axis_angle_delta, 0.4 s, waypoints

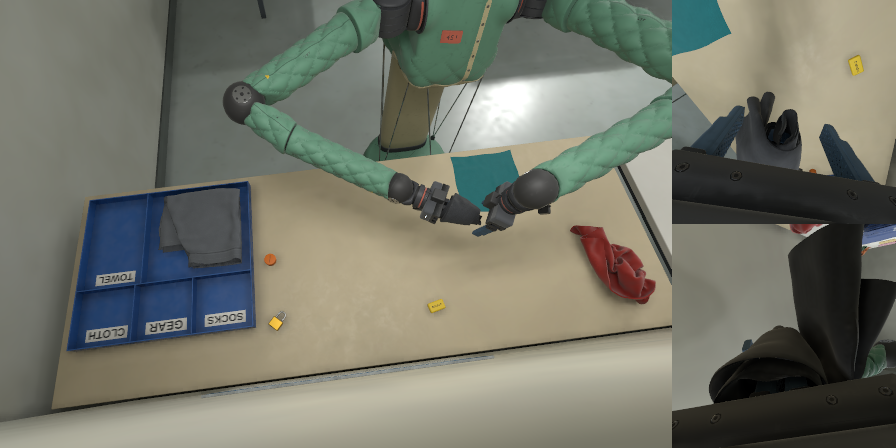R 737 -124 316, 51 86 -2, -86 51 -9, 4. L 757 -91 329, -12 -18 -98, 86 -52 -1, 88. Base. Camera 1086 -522 1237, -37 3 -93, 13 99 -2

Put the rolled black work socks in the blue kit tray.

right position: 0.0 0.0 0.0; rotation: 0.32 0.92 -0.23 0.1; gripper: 0.4
left position: -0.5 -0.9 -3.4; rotation: 0.85 -0.52 0.00 11.3; gripper: 8.7
base: 0.0 0.0 0.0
